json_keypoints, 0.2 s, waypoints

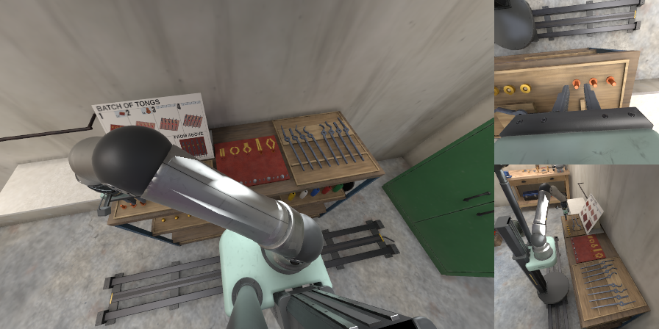R 305 520 51, 0 0 -100, 0 100 0, 28. Base. Camera 0 137 684, 52 -10 -85, -19 -98 0
{"arm": {"points": [305.5, 520.0, 170.7, 305.1, 496.2, 50.7, 305.2, 543.8, 50.7]}, "base": [0.0, 0.0, 0.000]}

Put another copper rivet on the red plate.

{"arm": {"points": [305.1, 519.7, 155.5, 305.1, 495.9, 35.5, 305.1, 543.6, 35.5]}, "base": [0.0, -0.6, 0.000]}
